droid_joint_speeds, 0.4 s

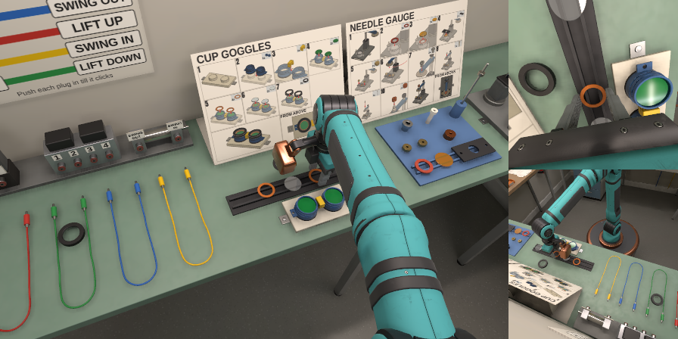R joints 17 3 105 0 73 -110, 648 -178 27, 0 0 -100, -100 -6 0, 45. Camera 152 186 821, 56 -21 -80, -30 -95 3

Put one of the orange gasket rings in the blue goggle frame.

[0.01, -0.08, -0.07, 0.00, 0.15, -0.01, 0.64]
